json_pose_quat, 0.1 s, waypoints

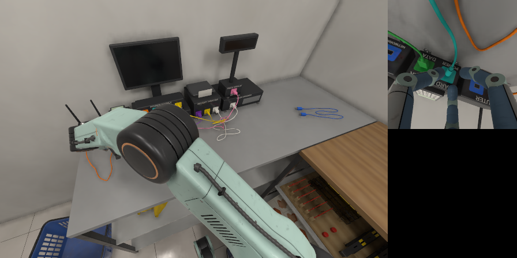R 610 375 58, 65 -6 -76, 14 99 4, 29, tips 0 -23 147, 19 11 147, -19 11 147. Base. Head -21 47. Camera 57 182 603, 64 -24 -73, -35 -94 0
{"arm": {"position": [0.610, 0.375, 0.058], "rotation": [0.346, 0.072, 0.935, -0.007], "gripper": 0.029, "thumb": [0.000, -0.023, 0.147], "index": [0.019, 0.011, 0.147], "middle": [-0.019, 0.011, 0.147]}, "base": [0.000, 0.000, 0.000], "head": [-0.360, 0.820]}

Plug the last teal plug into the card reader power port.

{"arm": {"position": [0.613, 0.376, 0.053], "rotation": [0.379, 0.004, 0.926, 0.000], "gripper": 0.028, "thumb": [0.000, -0.022, 0.146]}, "head": [-0.349, 0.820]}
